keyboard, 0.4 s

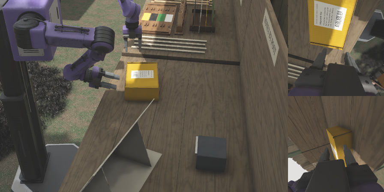R -136 919 1465, 95 31 8, -31 95 0, 47. L -53 840 1665, 3 100 0, -100 3 0, 60. Base. Camera 1011, 0 56 83, 100 0 0

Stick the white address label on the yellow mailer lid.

R> d2 r25 s68 i1 q3 z13 L> r8 w17
